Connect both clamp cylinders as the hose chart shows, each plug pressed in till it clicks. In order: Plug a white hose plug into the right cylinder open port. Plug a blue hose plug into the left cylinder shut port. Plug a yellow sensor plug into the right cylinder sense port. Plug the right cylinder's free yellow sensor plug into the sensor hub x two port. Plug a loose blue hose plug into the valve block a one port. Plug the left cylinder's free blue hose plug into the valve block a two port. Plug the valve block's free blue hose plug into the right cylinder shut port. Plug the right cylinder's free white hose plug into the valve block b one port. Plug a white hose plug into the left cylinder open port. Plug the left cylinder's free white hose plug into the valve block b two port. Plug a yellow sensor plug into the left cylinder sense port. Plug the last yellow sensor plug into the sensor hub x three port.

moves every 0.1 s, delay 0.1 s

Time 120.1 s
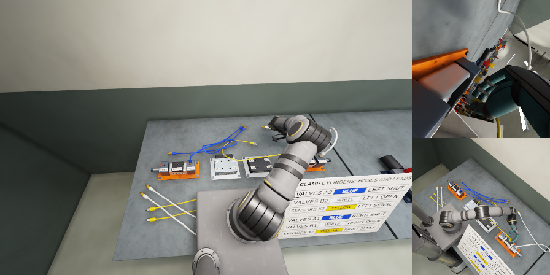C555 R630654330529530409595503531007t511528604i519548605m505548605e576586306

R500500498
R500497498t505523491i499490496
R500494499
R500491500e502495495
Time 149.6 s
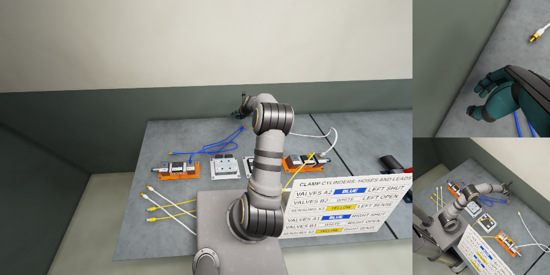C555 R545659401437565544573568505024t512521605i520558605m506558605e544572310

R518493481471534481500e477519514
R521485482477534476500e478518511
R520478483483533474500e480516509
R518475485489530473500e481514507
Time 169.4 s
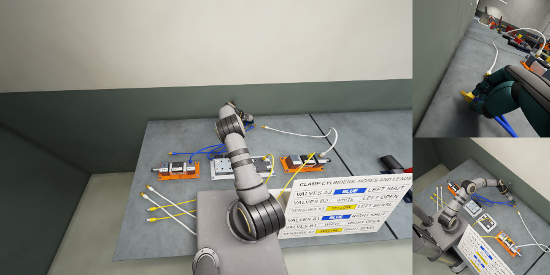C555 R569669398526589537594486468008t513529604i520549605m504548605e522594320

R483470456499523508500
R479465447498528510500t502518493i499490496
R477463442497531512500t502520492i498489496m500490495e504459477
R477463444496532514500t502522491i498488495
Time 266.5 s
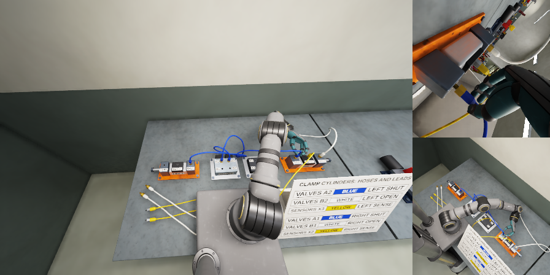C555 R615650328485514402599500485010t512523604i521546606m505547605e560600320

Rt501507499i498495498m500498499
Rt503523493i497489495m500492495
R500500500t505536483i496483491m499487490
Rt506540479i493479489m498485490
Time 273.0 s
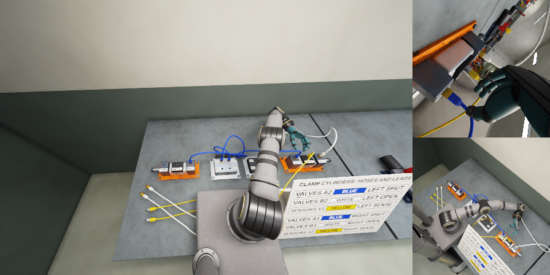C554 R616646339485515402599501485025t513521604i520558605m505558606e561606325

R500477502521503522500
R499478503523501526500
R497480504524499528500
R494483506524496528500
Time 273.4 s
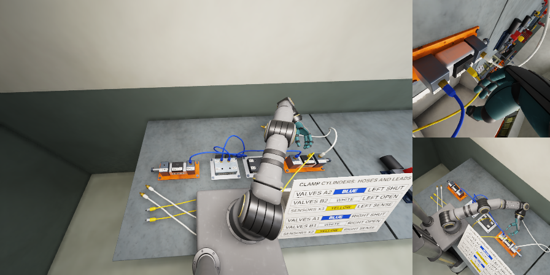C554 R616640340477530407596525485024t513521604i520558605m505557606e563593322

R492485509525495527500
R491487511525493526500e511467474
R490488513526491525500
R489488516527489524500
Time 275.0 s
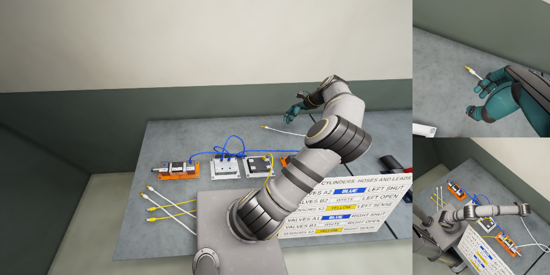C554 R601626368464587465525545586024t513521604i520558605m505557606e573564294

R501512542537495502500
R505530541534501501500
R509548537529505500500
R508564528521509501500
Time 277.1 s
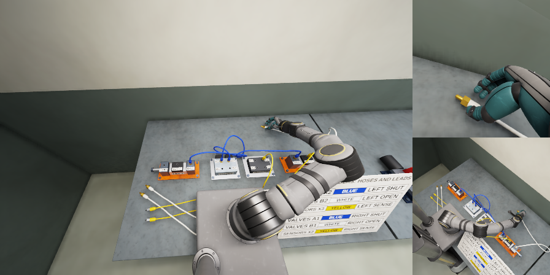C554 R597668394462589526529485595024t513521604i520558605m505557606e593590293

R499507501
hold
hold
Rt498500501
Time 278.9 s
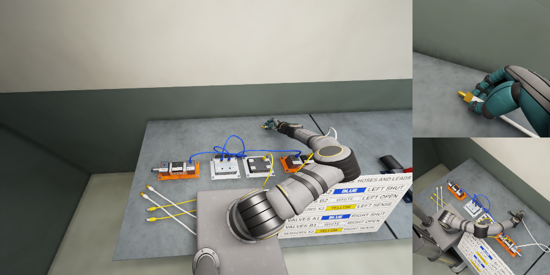C554 R597671395462589526529485594008t514529604i520549605m506549605e593592294

Ri497489496
hold
hold
hold
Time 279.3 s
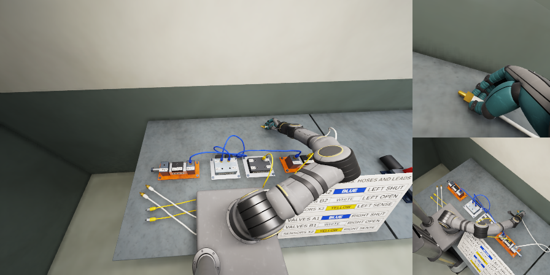C554 R597671395462589526529485594008t514529604i520549605m506549605e593592294

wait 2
R499501500
R499498500
R499492500
R499485500
R499476500t501515495i499492497m499492497
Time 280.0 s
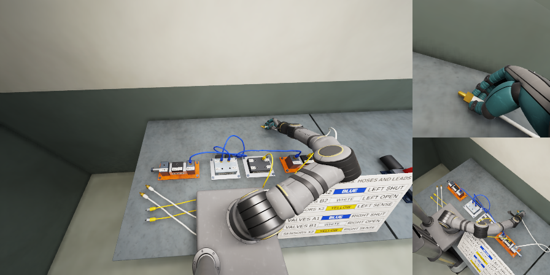C554 R597671395462589526529485595007t514529604i519549605m506549605e593592294

R500469500
R494460499499499497500
R485450497497496491500
R472444494495493484500
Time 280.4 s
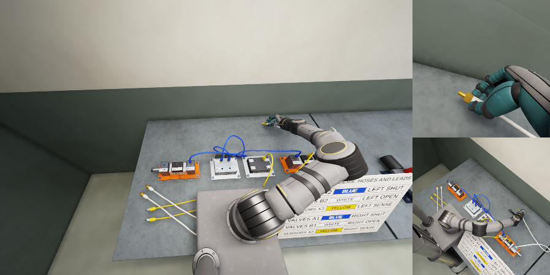C554 R596662395462589525529485595008t514528604i520549605m505549605e591585293

R460444491492490477500t502518493i498492497
R452448489491489473500t502520492i498490496m499491495
R448450488490488471500t502522491i498489496m499489495
R448450488490488470500
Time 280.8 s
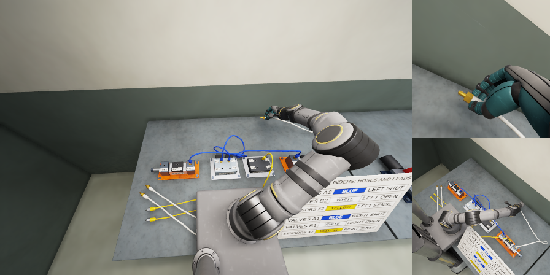C554 R588647393477596518519486597008t514528604i520549605m505549605e575565293

R448450488490488470500
R453453489491489473500
R460460490493491477500
R473471493495494483500
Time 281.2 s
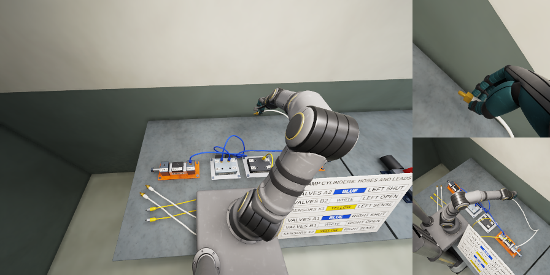C555 R572632383512599505500495600007t514528604i520548605m505549606e552554285

R485484496
hold
R498498500499499498500
hold
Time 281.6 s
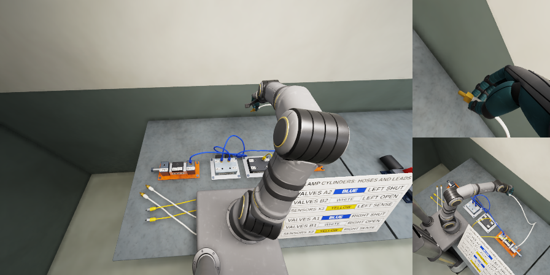C555 R566624381526597502495499600007t514528604i520548605m505549606e545552282

hold
hold
B498500500
B490500500
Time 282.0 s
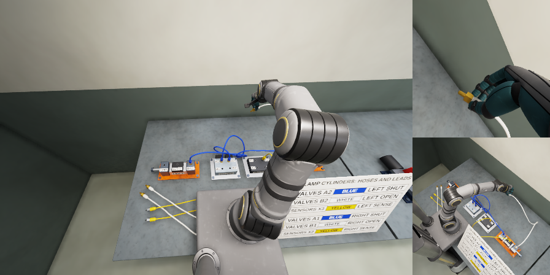C555 R565624381527596502494500600007t514528604i520548605m505549606e545552282

B477500501
B463500501
B452499501
Rt502518493i498492497m500492496 B444499502
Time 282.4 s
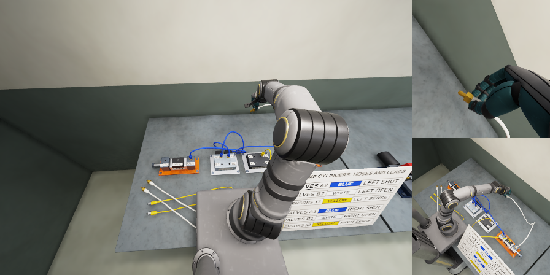C554 R566622382527596502493500600007t514528604i520548605m505549606e546549281

Rt501515494i499493497m500493496 B440499502
B441499502
B445499501
B452500501
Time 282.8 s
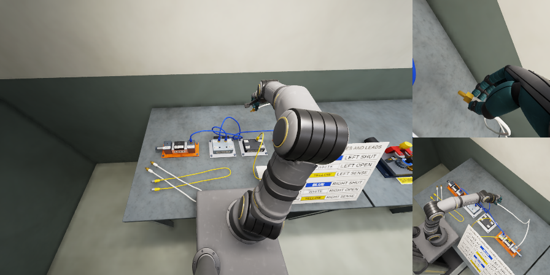C554 R561624382527596502494500600008t514528604i520548605m505549605e540551283

B463500501
B477500501
B491500500
hold
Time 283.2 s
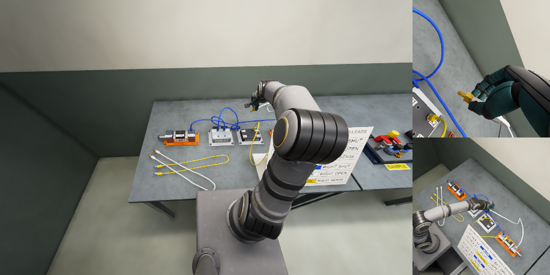C554 R565621388527596502494499600008t514528604i520548605m506549605e544549289

hold
hold
hold
hold
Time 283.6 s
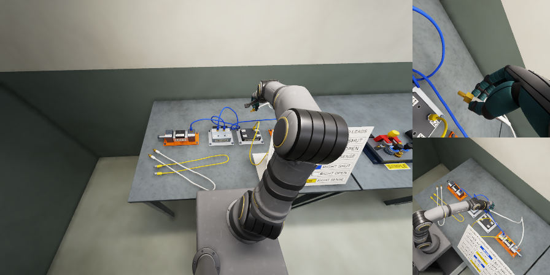C554 R565622388527596502494500600008t514528604i520548605m506549605e544549288

hold
R492501497501499496500
R484503494502497493500
R474504490502495488500
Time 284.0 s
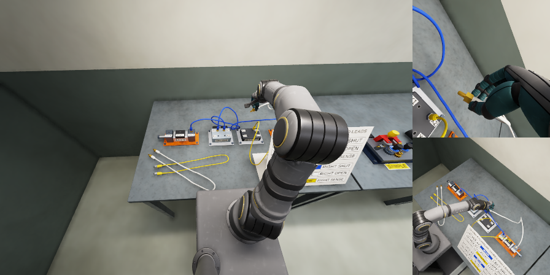C554 R564622388528596502494500600008t514528604i520548605m506549605e544549288

R470505488502495486500
R467505487503494484500t502515495m499492496
R465506487503494484500
R462506485504493483500
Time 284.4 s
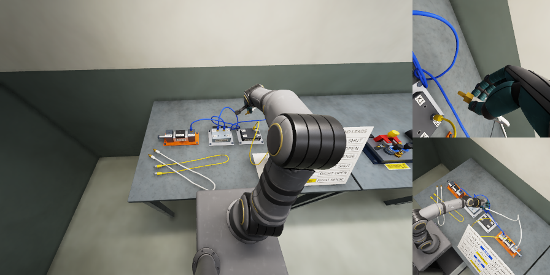C554 R557623385539592506489499599008t514528604i520548605m506549605e539548284

R457507483504492480500t503517494
R447509480505490476500t503519493i498492497m500491496
R439511477507489471500t503521492i498491497m500490495
R434514476508488468500t503522491i498490496m499489494
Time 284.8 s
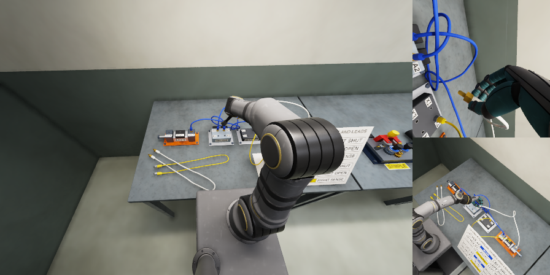C554 R543626379559580514479499598008t514528604i520548605m505549605e536547281

R434519477509488467500t502521491
R445535484509491469500
R459551491509494472500
R476557497507497480500t501515495i498492498m501493497
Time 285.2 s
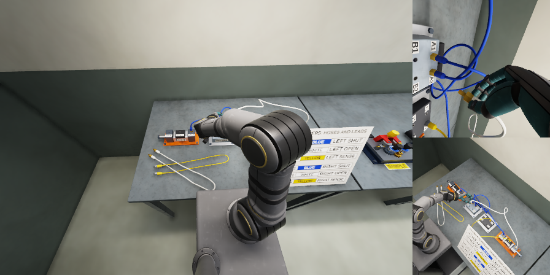C554 R523631372580553528467500594007t515529604i521548605m504549605e527550287

R488551500505498488500t501514495i498492497
R497533500t501517493m500492496
R500517500t501519492i498490496m499490495
R501506500t500512495i499493498m499495498
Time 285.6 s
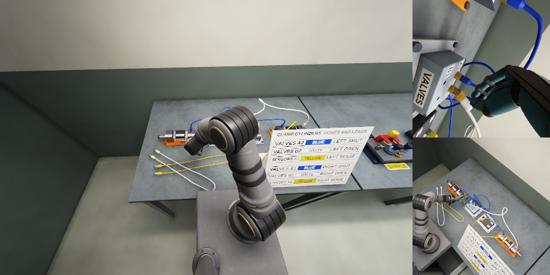C554 R517647371587536534464500593000t515537602i519544604m505544603e515561301

Rt498492503i500502501m501504503
Rt498495504i500498501m501501504
Rt499497503i500497501
Rt499501501m500498501
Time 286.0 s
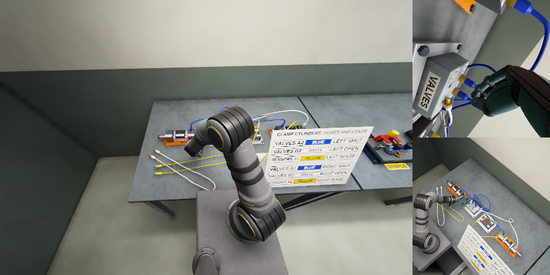C554 R517649371587535534464500593000t513535603i520545605m505544604e514562302

Rt500503499i499498499m500498499
Rt501512495i498493497m499493496
R502500500t502520491i497490495m499490494
Rt501511496i499494498m499494497
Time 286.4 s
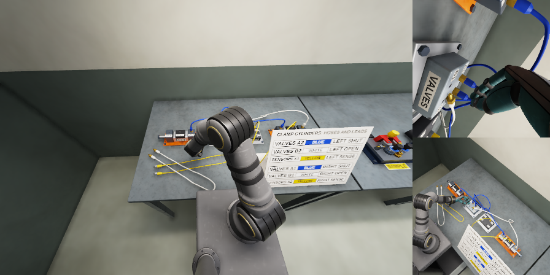C554 R517649371587535534464500593000t513535604i520542605m505542605e514562302

Rt500502500i500499500m500499500
hold
R502499499498499503500t500499500i499500500m500502501
R504499498496498508500t500494500i501507501m500508501
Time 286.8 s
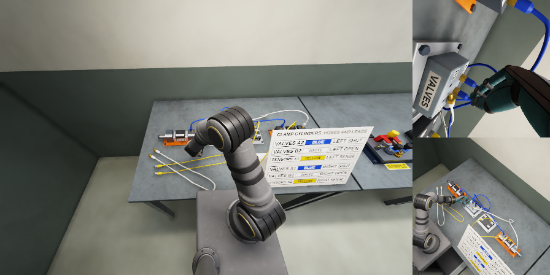C554 R517649371587535534464500593000t513536604i520543606m505541605e514562302

R508498497492497516500t500488500i501510500m500514500
R513497496490498524500t500487501i500513500m501513500
R516495496489499529500
R519494498489502532500m500504500
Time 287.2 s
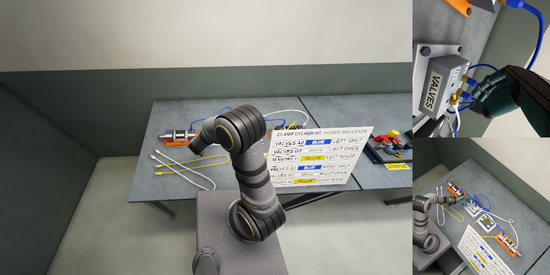C554 R519649370580550533461501592013t513527604i521551606m505553605e520557298

R520493500489503533500t500498500
R521493502490505534500
R522494504491506534500
R523494506491507534500
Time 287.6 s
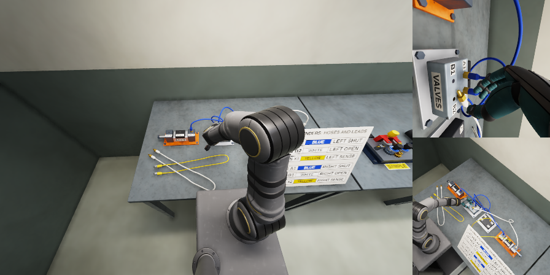C554 R524648370558578524464499593022t513522605i520557606m505557605e530550289

R521495507492507530500
R517496506494506525500
R513497506495504520500
R511496508497503517500e500500502
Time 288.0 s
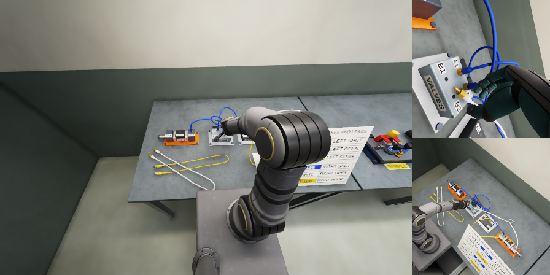C554 R529647371532594513471496596022t513522605i520557606m505557605e536548286

R512496508496503517500e498502505
R516497510493504522500
R519498511491504525500
R519499512490503524500
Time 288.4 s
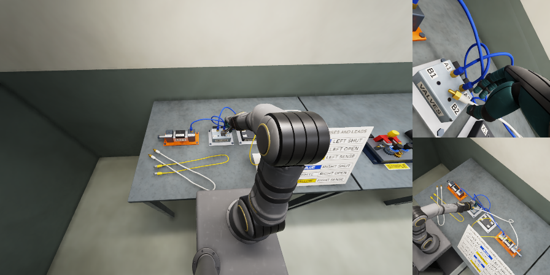C554 R532646373512599508476495597022t513522605i520557606m505557605e536549287

R515499511492502520500
hold
hold
hold
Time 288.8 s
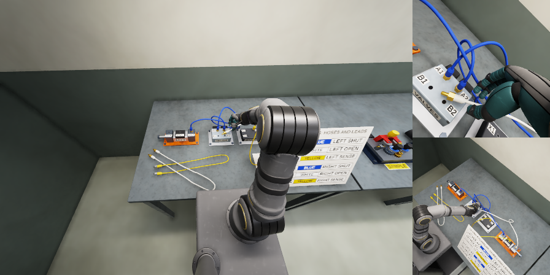C554 R537646376486599497480500598022t513522605i520557606m505557605e538551293

hold
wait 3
R500500501
R499500501
hold
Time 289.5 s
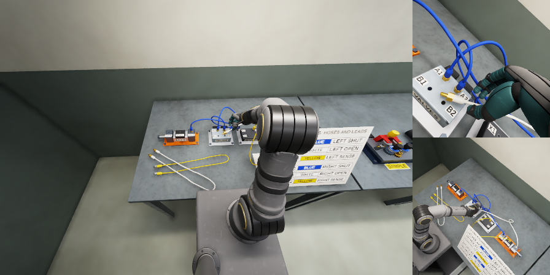C554 R537646377484599497480500598022t513522605i520557606m505557605e538551294

hold
hold
R500509503500499501500
R500518506
R499524508500498501500
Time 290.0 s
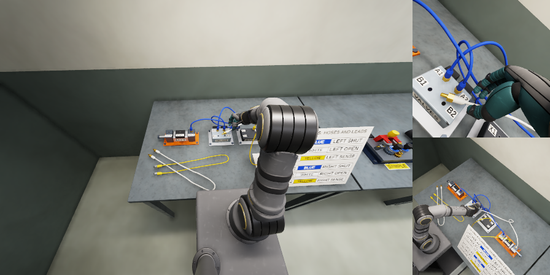C554 R536647377484599497480500598022t513522605i520557606m505557605e538551294

R499525509500499501500
R500522506
R500517503
R500511497500498500500
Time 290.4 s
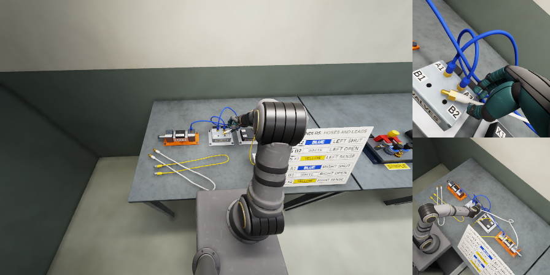C554 R536654379483598496479500598022t513522605i520557606m505557605e538555301

R499506491500496500500
R498503487500494500500
R496502486500492500500
R494502487500491500500
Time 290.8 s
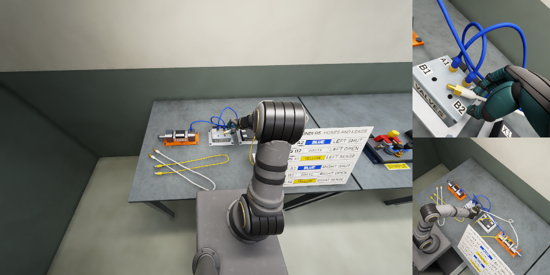C554 R536657378483598496476500597022t513522605i520557606m505557605e539556302

R494502490500491500500
R494501493499493500500
R496501496499495500500
R497500498
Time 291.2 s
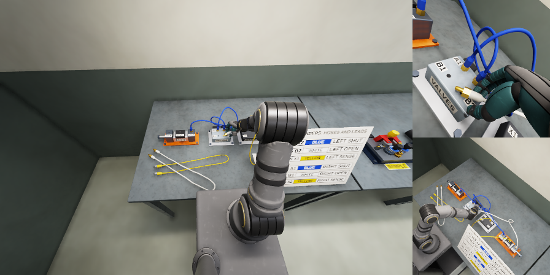C554 R534658374483598494467500594022t513522605i520557606m505557605e539555301

hold
hold
hold
hold
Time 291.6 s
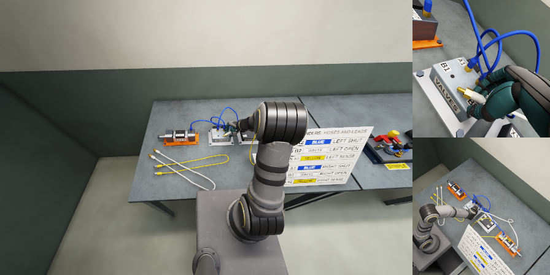C554 R533658373484598493464500593022t513522605i520557606m505557605e539555301

R500500500500498500500t500506500i500493500m500495500
R499500501501497499500
R498500501501496499500t500506500i500493499m500495500
R497500501501495499500t500505500i500492499m500495500
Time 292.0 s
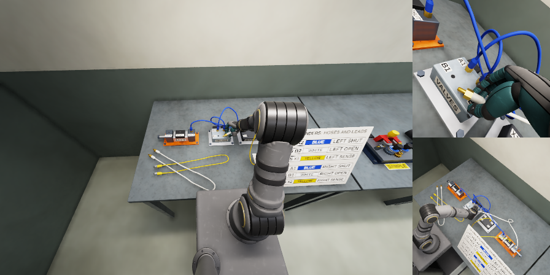C554 R533658373484598493463500593015t513526605i520553606m505553605e539555301

R497500501500495499500t500501500i500497500m500495500
R497500502500495499500t500502499m500499499
Rt501514495i498494497m500496497
Rt503526490i497489495m500491495
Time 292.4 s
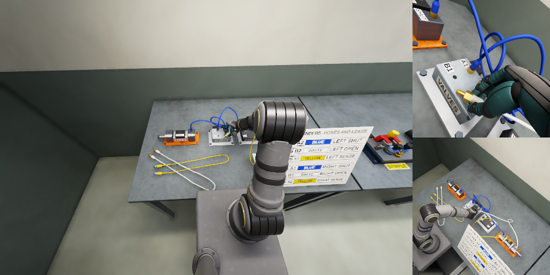C554 R532658373486599493458500591011t513526605i520549606m505550606e539556302

Rt504532485i497484493m499485493
R500500500m499486493
hold
Rt503517490m500493496
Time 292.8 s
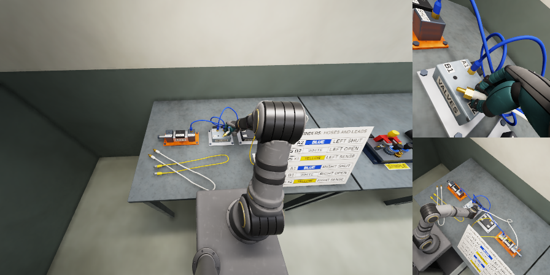C554 R532658374486599493457500590001t512534603i521547605m505547604e539556302

R501498499
R501496498t502516491m499493497
R502493497
R502492496501500499500t501511495i496492497m499495499
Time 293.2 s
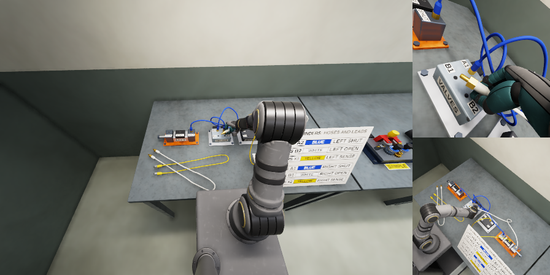C554 R532658373486599493457500590000t514543600i521542604m506542602e539556302

R499491495502502495500t501504499i497496499m500499500
R495492494504503490500t501503499
R489491493506505484500i498494498m500499500
R484491492508506480500
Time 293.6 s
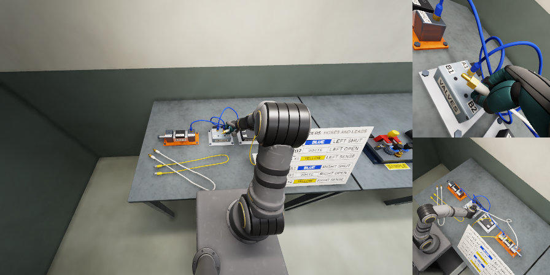C554 R531655372490599495458500591000t514541601i520544605m505542603e538553298

R483491493508505479500t501505498m500498499
R484491495507504480500t501509496i498492496m500496498
R486492497507503481500t502513494i498490496m499494497e479496484
R485492499508503479500e475498487
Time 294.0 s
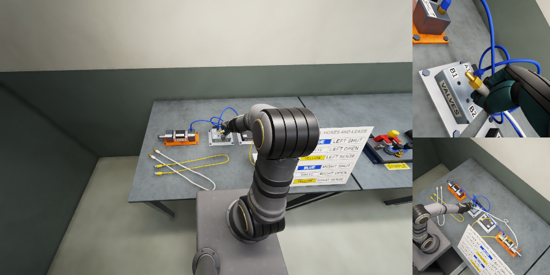C554 R527653370512599504463501593000t513541601i520544605m505542603e535550290

R483492500509503476500t502514492i497489495m499493496e475500490
R483493501510503474500t503516491i496489495m500493496
R484495501510502473500t504518489i496488494m500492495
R485497501510501472500t504516491m500493496
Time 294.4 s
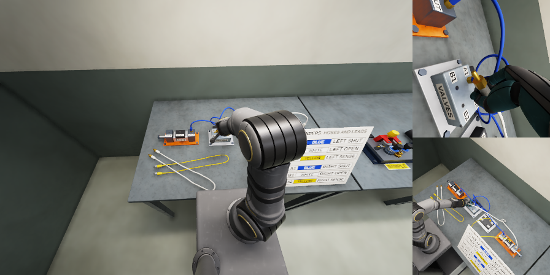C554 R523650370537592512467501594000t512543601i519542605m504541603e527549286

R487498502510501472500t504517490i498487494m500492496
R489500502509501472500t504518489m500492495
R491502501509500472500t504515492i498489495m502494497
R492503501509500472500t503512493i498491495m501495497
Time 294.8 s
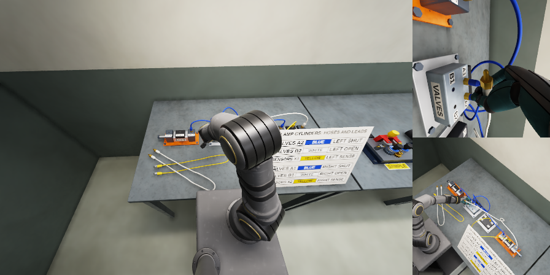C554 R519649371563575521468501595000t512544600i519541604m503541602e519552289

R493503501509500472500t502510495i498492496m500496498
R494504501509500472500t501504498i498495498m500498499
R495504501509500473500t501503499m500499500
R496504500509500476500
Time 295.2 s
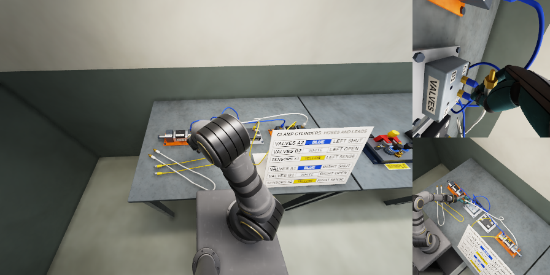C554 R518649371583549527469501595000t513544601i520542604m505541603e508559293

R498504500508500480500t501506498i498493497m500498499
R499503500505500487500t502509496i498491496m500496498
Rt502511494i497490496m500495497
Rt502514492i497489495m500493496
